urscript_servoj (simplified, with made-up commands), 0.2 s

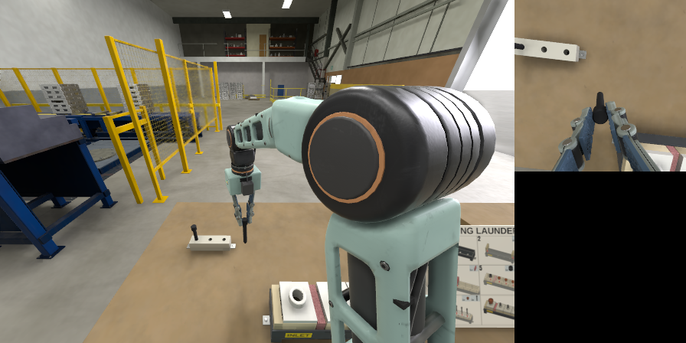R joints -19 13 4 96 -1 71 2, 454 178 247, 1 1 -100, 37 -93 0, 20. Torso joints 338. Base. Camera 11 135 654, 89 0 -46, 0 -100 0
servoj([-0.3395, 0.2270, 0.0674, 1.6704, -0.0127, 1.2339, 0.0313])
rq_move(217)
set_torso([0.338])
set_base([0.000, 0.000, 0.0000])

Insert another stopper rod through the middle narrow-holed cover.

servoj([-0.2810, 0.1237, 0.0402, 1.7761, -0.0056, 1.2412, -0.0560])
rq_move(233)
